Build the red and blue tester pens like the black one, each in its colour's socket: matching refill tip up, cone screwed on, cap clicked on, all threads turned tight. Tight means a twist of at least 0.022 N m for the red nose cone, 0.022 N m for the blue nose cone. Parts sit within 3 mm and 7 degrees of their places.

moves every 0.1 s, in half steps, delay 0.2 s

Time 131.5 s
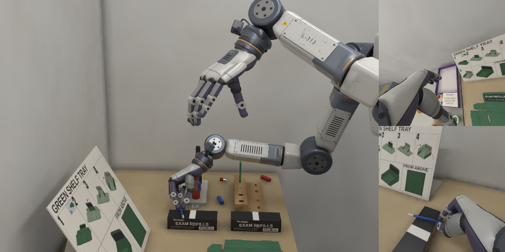C516 R493667618497584445400498503000t515538624i517554626m506543569r490540562l479539556e600632637 L516566508500600500592500540096t515512623i521394624m504394625r487393622l472396602e595549464

R500498500
R500492500
R500482500
R500470500e496498499
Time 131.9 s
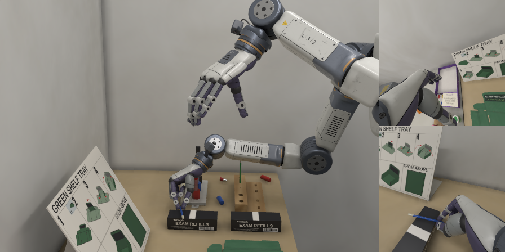C516 R493667618497584445400498503000t515538624i517554626m506543567r490541560l478540555e600632637 L516566508500600500592500540096t515512623i521394624m504394625r487393622l472396602e595549464

R500462500e496498499
R500458500
R500464500
R500474500
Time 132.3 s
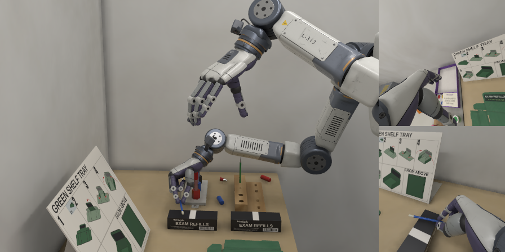C516 R493661618497584445400498503000t515538624i517554626m506543567r490541560l478540555e600632637 L516566508500600500592500540096t515512623i521394624m504394625r487393622l472396602e595549464

R500486500
R500494500
hold
hold
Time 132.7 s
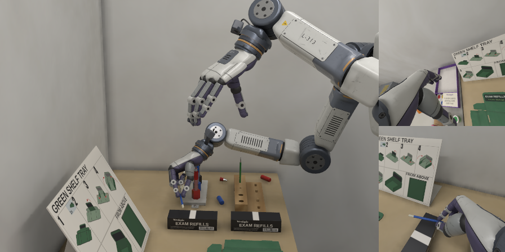C516 R493657618497584446400498503000t515538624i517554626m506543567r490541560l478540555e600632638 L516566508500600500592500540096t515512623i521394624m504394625r487393622l472396602e595549464

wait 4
R500492500502500499500r500501499l500500499
R500484500t501504499i500495498
R500468500504500499500i500496498m500500501l501500500
R500454500506500500500r500500501
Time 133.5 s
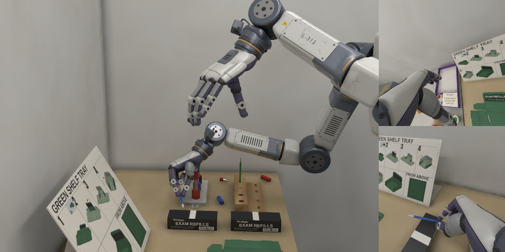C516 R493656618497584446400498503000t515538624i517554626m506543567r490541560l478540554e599632638 L516566508500600500592500540096t515512623i521394624m504394625r487393622l472396602e595549464

R499432504513500500500
R500422513519502500500t501504499m500500501l500500501
R502430540535504496500
R503454567551504494500
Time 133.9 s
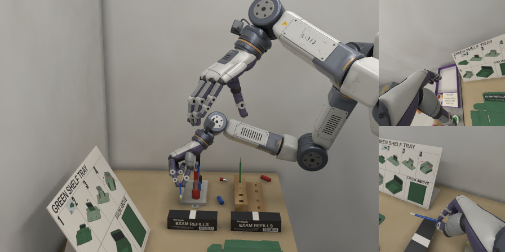C516 R493646619497587451400498503000t515538624i516554625m506544568r490542561l479540555e598630640 L516566508500600500592500540096t515512623i521394624m504394625r487393622l472396602e595549464

R501492585559506494500
R501526580558506496500
R501560555544504497500
R501576525527502499500
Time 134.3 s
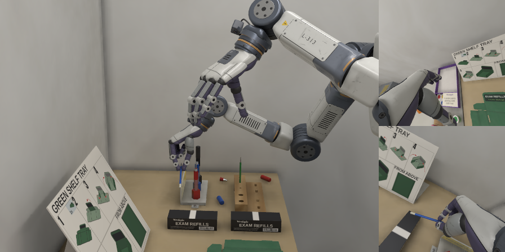C516 R494640632499598480400500506000t516537624i516554625m506543569r490542561l479540555e594625649 L516566508500600500592500540096t515512623i521394624m504394625r487393622l472396602e595549464

R500576506514502497500
R499564498508500499500
R499544498506500500500
R502530499
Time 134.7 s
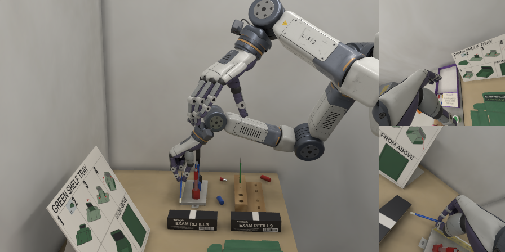C516 R494653638500600498400500508000t516537624i516554625m506543569r490542561l479540555e597625650 L516566508500600500592500540096t515512623i521394624m504394625r487393622l472396602e595549464

R500512500
hold
hold
R500500494
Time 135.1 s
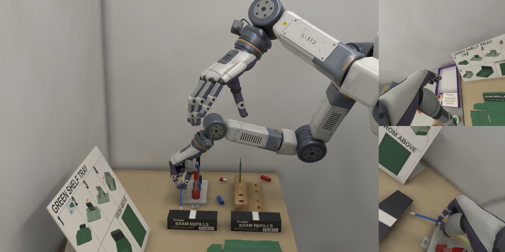C516 R494658638500600500400500508000t516537624i516554625m506543569r490542561l479540555e598627649 L516566508500600500592500540096t515512623i521394624m504394625r487393622l472396602e595549464

R500500487
R499496479
R498492475
R497486473
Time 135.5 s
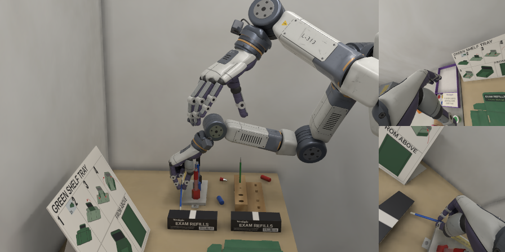C516 R494658637500600500400500508000t516537624i516554625m506543569r490542561l479540555e598627649 L516566508500600500592500540096t515512623i521394624m504394625r487393622l472396602e595549464

R498480475t500504499i500497499m500500501r500499501
R498478477
R499478479
R498480477
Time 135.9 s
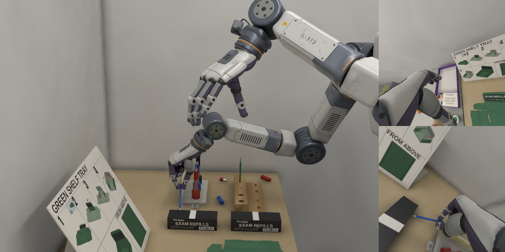C516 R493655632500600500400500508000t515538624i516554625m506543569r490541561l479540555e596627647 L516566508500600500592500540096t515512623i521394624m504394625r487393622l472396602e595549464

R498482475
R497484473
R499486473
R498486471
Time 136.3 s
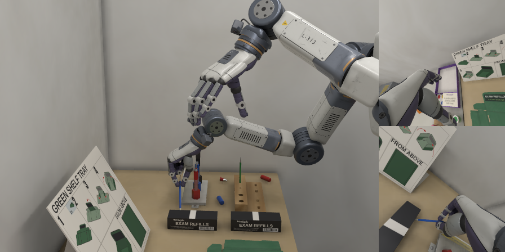C516 R493652628500600500400500508000t515538624i516555626m506543570r490541562l479540555e594627645 L516566508500600500592500540096t515512623i521394624m504394625r487393622l472396602e595549464

R498488471
R497490473
R498494477
R499494485
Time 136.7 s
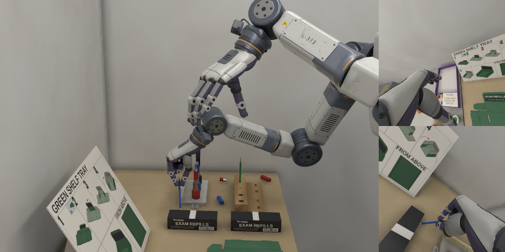C516 R493649622500600500400500508000t515538624i516555626m506543570r490541562l479540555e592628643 L516566508500600500592500540096t515512623i521394624m504394625r487393622l472396602e595549464

R499494498
R500492513i501497499
R502486523l500500501
R503478527
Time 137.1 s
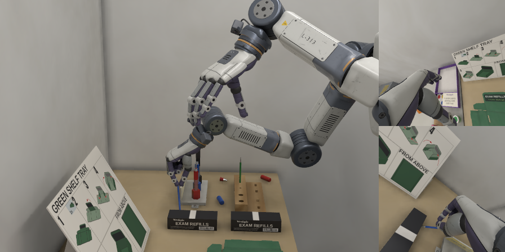C516 R492648620500600500400500508000t516540624i517553625m506543570r490541562l479540555e591628641 L516566508500600500592500540096t515512623i521394624m504394625r487393622l472396602e595549464

R502472525i500498500
R502464516
R501458508
R499454504i500497499
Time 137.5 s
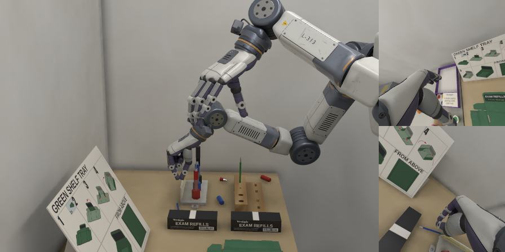C516 R493644625500600500400500508000t516540624i517552625m506543570r490541562l478540556e591627644 L516566508500600500592500540096t515512623i521394624m504394625r487393622l472396602e595549464

R501456502
R501466502
R501476502
hold
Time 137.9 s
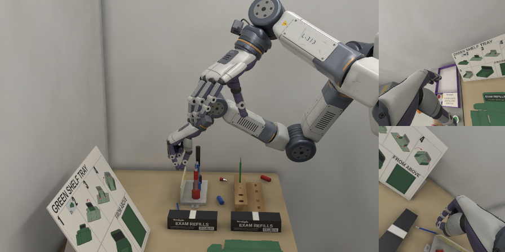C516 R493636625500600500400500508000t515539624i517552625m506543570r490541562l478540556e588625645 L516566508500600500592500540096t515512623i521394624m504394625r487393622l472396602e595549464

R498496501
hold
R500500500
hold
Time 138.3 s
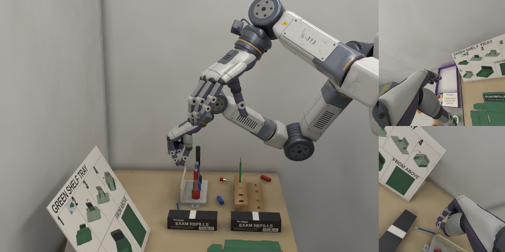C516 R493634626500600500400500508000t515539624i517552625m506543570r490541562l478540556e587624645 L516566508500600500592500540096t515512623i521394624m504394625r487393622l472396602e595549464

hold
R500500500
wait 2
Rt500501500i500501500
Rt499490502i498514503m500500501
Rt500475503i498530503m500500502r500500501
Rt500457500i499543499m500500504r500500502l501500501
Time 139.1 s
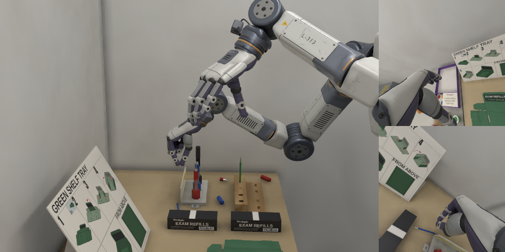C516 R493634626500600500400500508000t515539624i516553625m506543570r490541562l478540556e587624646 L516566508500600500592500540096t515512623i521394624m504394625r487393622l472396602e595549464

Rt501463498i499538496m500500502l501499503
Rt500476497i500524496m500500502r500500502
Rt500487497i501510497r500500502l500500502
Rr500500502l500500501
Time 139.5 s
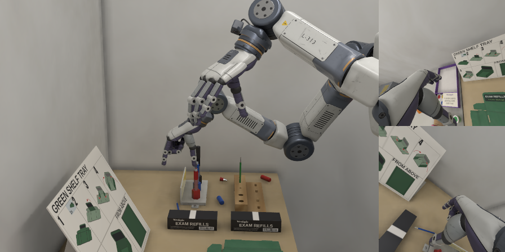C516 R493634626500600500400500508060t515497625i514600625m506543573r490541564l479539558e587624646 L516566508500600500592500540096t515512623i521394624m504394625r487393622l472396602e595549464

hold
hold
hold
R500508500t500504501i499500500
R501518502502498499500t500510501i500495500
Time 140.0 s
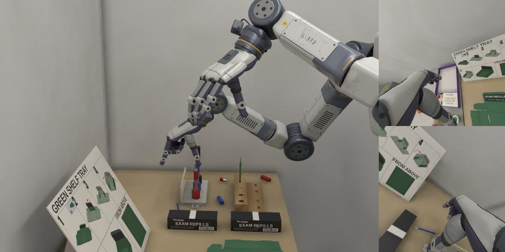C516 R493634626500600500400500508069t515488623i515601625m507543574r490541566l479539560e587624645 L516566508500600500592500540096t515512623i521394624m504394625r487393622l472396602e595549464

R499538504504494501500t500515500i500489500
R498554505506490500500t500513496i500489497
R498578507508488499500t500512491i500489490
R499596509509486501500t501512484i501488483
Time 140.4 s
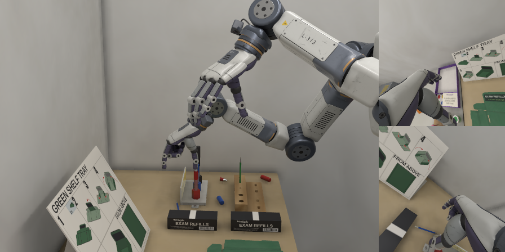C516 R493638626500600501400500505052t515501624i515592625m507543574r490541566l479539560e588624646 L516566508500600500592500540096t515512623i521394624m504394625r487393622l472396602e595549464

R498606511509484501500t501511487i501490486
R497606510509484501500t500511491i501490492
R499592509509486501500t500510497i501490498
R500574506509488501500t501512499i501488500
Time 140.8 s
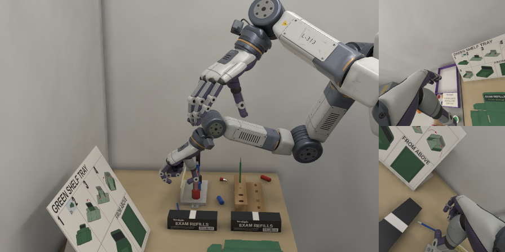C516 R492656628500600507400500496029t517517608i516577608m507543574r490541566l479539560e594626647 L516566508500600500592500540096t515512623i521394624m504394625r487393622l472396602e595549464

R499550504i501495500
R499532503503496501500i501495500
R498516501t500503500
R500506500500498500500t499494499i500497499r500500499l500500499
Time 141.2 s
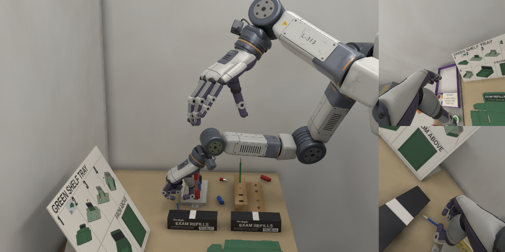C516 R492669630499599512401500489011t517529607i518566608m507543574r490541566l479539560e596627647 L516566508500600500592500540096t515512623i521394624m504394625r487393622l472396602e595549464

Rt500499500i500499500r500499500l501500500
Rt500499500i500499500l501500500
Ri500499500m500500498r500500499l500500499
Rm500500501r500501500l499500500
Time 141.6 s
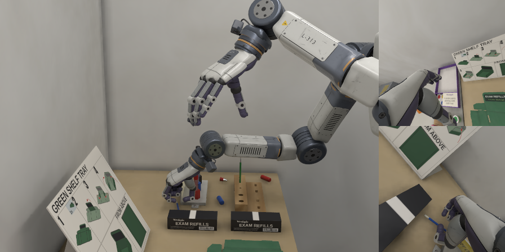C516 R492670630498599512401500488010t517528606i518563607m507543574r490540566l479539559e597627647 L516566508500600500592500540096t515512623i521394624m504394625r487393622l472396602e595549464

Rt500501499i500498499m500500499r500501499l500500499
Rt501503500i500501500m500500501r500500501l500500501
Rt500502500i500499500m500500499r499500500l501500500
Rt500501500m500500499r500500498l500500499
Ri500500501m500500501r500500501l500500501
R500502500r500500501l500500501
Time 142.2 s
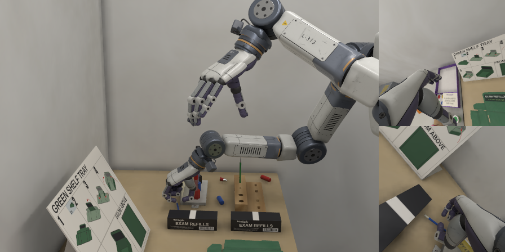C516 R492670630498599512401500488007t517531606i518561607m507543573r490540565l479539559e596627647 L516566508500600500592500540096t515512623i521394624m504394625r487393622l472396602e595549464

R500508500i500501500
R502518499
R502528499
R502534499
R500536500
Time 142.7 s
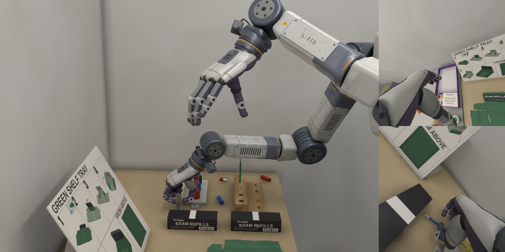C516 R492671630498599512401500488007t517531606i518562608m507543574r490540566l479539560e597627647 L516566508500600500592500540096t515512623i521394624m504394625r487393622l472396602e595549464

R500530500
R500524500
R500514500
hold
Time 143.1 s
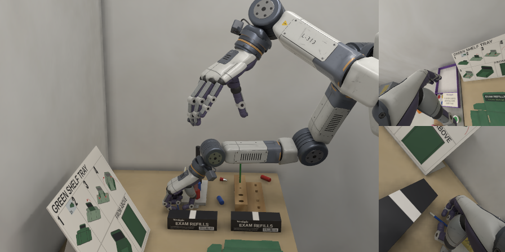C516 R492678630499599512401500488007t517531606i518562608m507543574r490540566l479539560e597628645 L516566508500600500592500540096t515512623i521394624m504394625r487393622l472396602e595549464

hold
hold
Rt500505500i500495500
hold
Ri500495500
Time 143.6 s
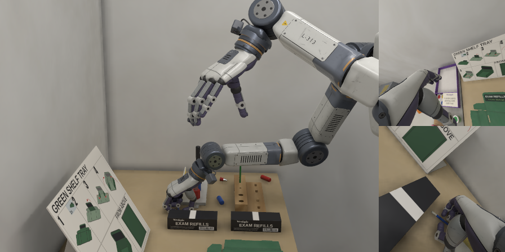C516 R492679630498599512401500488007t517531606i518562608m507543574r490540566l479539560e597628645 L516566508500600500592500540096t515512623i521394624m504394625r487393622l472396602e595549464

Ri500495500
Rt500501500i500495500
Rt500497500i501495500
Rt500499500i500499499
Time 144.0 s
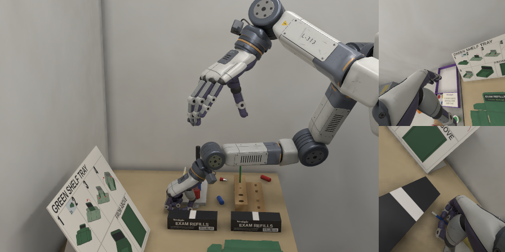C516 R492679630498599512401500488000t517536606i519556608m507543574r490540566l479539560e597628645 L516566508500600500592500540096t515512623i521394624m504394625r487393622l472396602e595549464

Rt501503499i501497498m500500498r500500498l500500498
Rt500504500i500498500m499500500r500500501l501500500
Rt500504501r500500501
Rt500501499i500499499
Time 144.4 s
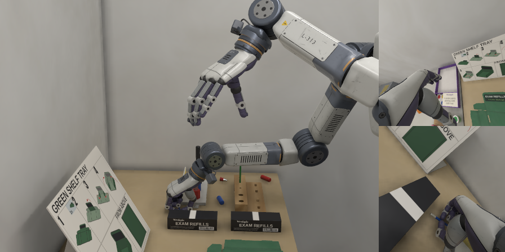C516 R492679630498599512401500488000t518536606i519553607m507543573r490540565l478539559e597628645 L516566508500600500592500540096t515512623i521394624m504394625r487393622l472396602e595549464

Rt501503498i501497497m500500497r500500497l500500498
Rt501503497
Rt501504498i501495498m500500497r500500497l500500497
R500494500t500504498m500500497r500500497l501500497
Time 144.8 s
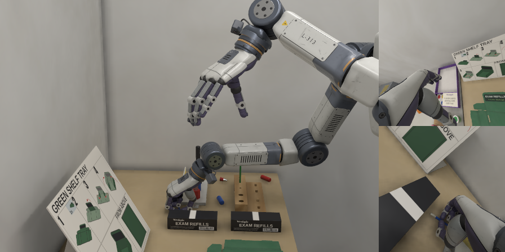C516 R492679630498599512401500488000t518536606i519553608m506543572r490540565l479539558e597628645 L516566508500600500592500540096t515512623i521394624m504394625r487393622l472396602e595549464

R500488500m500500497r500500497
R500482500m500500497r500500497l500501498
R500480500m500500497r500500497l500501498
R500478500
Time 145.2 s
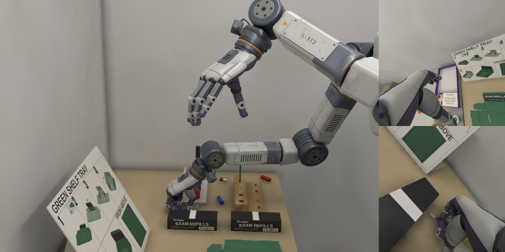C516 R492678630498599512401500488000t518536606i520552608m506543568r490540561l479539555e597628645 L516566508500600500592500540096t515512623i521394624m504394625r487393622l472396602e595549464

R500476500m500501498r500501498l500501498
R500476500
R500476500
R500476500r499502499
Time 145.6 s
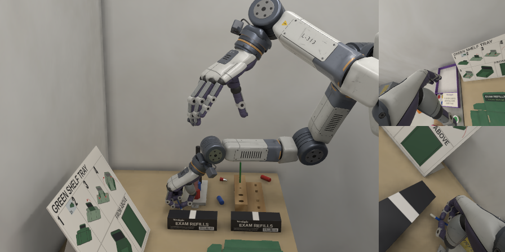C516 R492674630498599512401500488000t518536606i520552608m506544565r490541558l479541553e597628646 L516566508500600500592500540096t515512623i521394624m504394625r487393622l472396602e595549464

R500478500
R500480500
R500484500
R500490500
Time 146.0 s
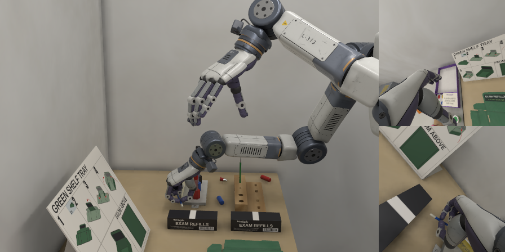C516 R492670630498599512401500488000t518536606i520552608m506544565r490542557l478541552e597627647 L516566508500600500592500540096t515512623i521394624m504394625r487393622l472396602e595549464

hold
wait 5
R500496500
R500488500
R498478501
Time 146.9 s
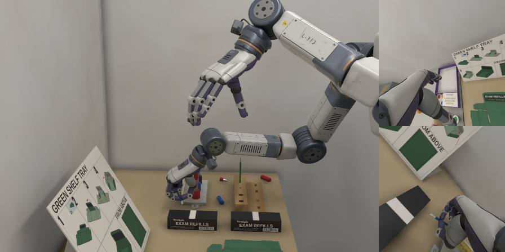C516 R492668630498599512401500488000t518536606i520552608m506544565r490543557l478541552e597627648 L516566508500600500592500540096t515512623i521394624m504394625r487393622l472396602e595549464

R498466501
R500454500500502500500
R500442500
R500434500
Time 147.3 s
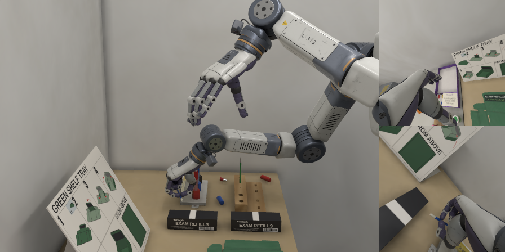C516 R492664630498599512401500488000t518536606i520552608m506544565r490543557l478541552e596626648 L516566508500600500592500540096t515512623i521394624m504394625r487393622l472396602e595549464

R500430500
R500428500500502500500
R500426500
R500426500
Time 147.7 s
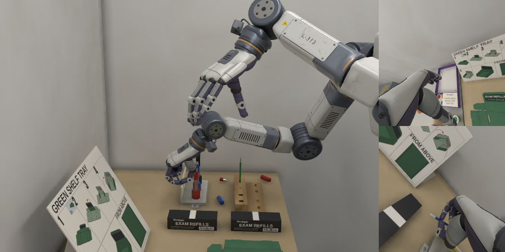C516 R492653629498599512401500489000t518536606i520552608m506544565r490543557l478541552e594625650 L516566508500600500592500540096t515512623i521394624m504394625r487393622l472396602e595549464

R501428497499502498500e472488499
R500432487499506498500
R501438474500508500500
R500454453502512499500
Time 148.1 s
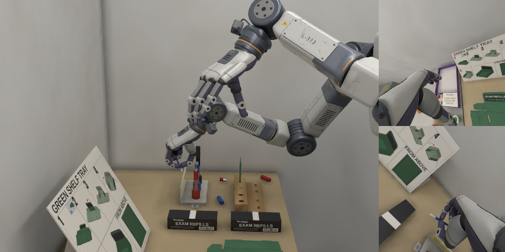C516 R492639630498599512400499490000t518536606i520552608m506544565r490543557l478541552e589622651 L516566508500600500592500540096t515512623i521394624m504394625r487393622l472396602e595549464

R499470439502514499500
R500488430500518500500
R500498428500518500500
R503514431500518500500
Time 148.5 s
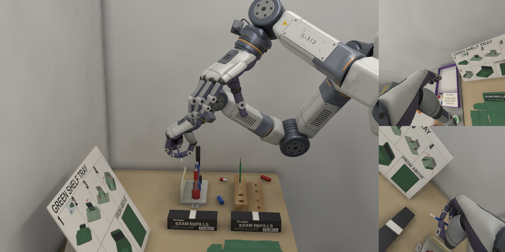C516 R492630622500599512400500497000t518536606i520552608m506544565r490543557l478541552e583621647 L516566508500600500592500540096t515512623i521394624m504394625r487393622l472396602e595549464

R500528436500516500500
R501548455500512500500t501504499i501495496m500500499
R501560472500508500500
R500570489
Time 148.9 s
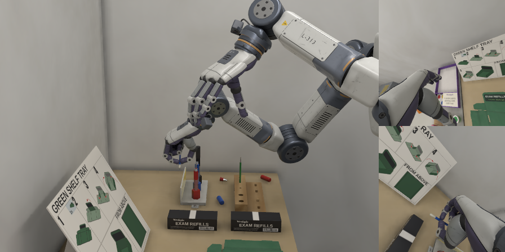C516 R493631609501599512400500509000t518536606i520552608m506544565r490543557l478541552e580623637 L516566508500600500592500540096t515512623i521394624m504394625r487393622l472396602e595549464

R501572497
R501574502500502500500t500504498i500498500
R500574500
R499574498t500504498
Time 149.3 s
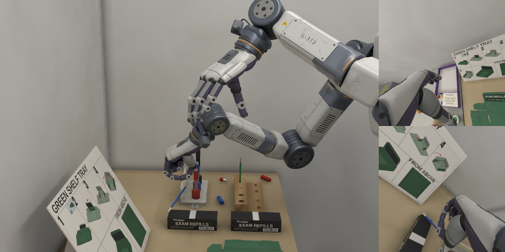C516 R493643606501599512401500513000t518538607i520549606m506544564r490543557l478541552e584627634 L516566508500600500592500540096t515512623i521394624m504394625r487393622l472396602e595549464

R500572500500502500500t500505498
R500568500
R501560502
R500550500t500503499i499499500m500500501r500500501l500500501
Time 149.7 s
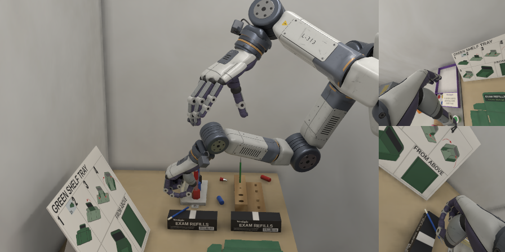C516 R493657606502599512401500514000t518538606i520549607m506544564r490543557l478541552e588629633 L516566508500600500592500540096t515512623i521394624m504394625r487393622l472396602e595549464

R500540500m500500502r500499502
R500528500m500500503l501499502
R500518500t500502498i500499499r500499502
R500508500m500500502
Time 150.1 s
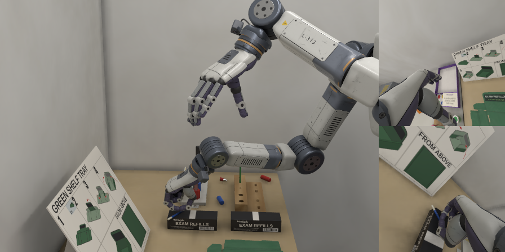C516 R493667606502599512401500514000t517539607i519550607m506544565r490542558l478541553e590630632 L516566508500600500592500540096t515512623i521394624m504394625r487393622l472396602e595549464

hold
hold
hold
hold
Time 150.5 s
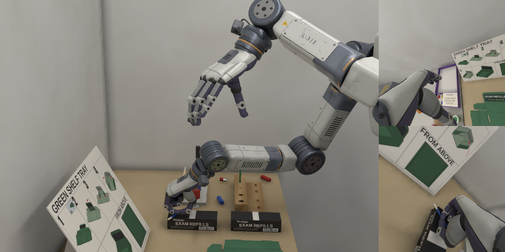C516 R493669606502599512401500514000t517539606i519550607m506544567r490541560l479540554e591630632 L516566508500600500592500540096t515512623i521394624m504394625r487393622l472396602e595549464

Rt501500499i500502500m500500502r500500501l500500501
Rt500496500i499507501m500499503r500499503l500499503
Rt500493502i498512502m500499504r500499505l500499504
Rt500493501i498512502m500499504r500499505l501499504
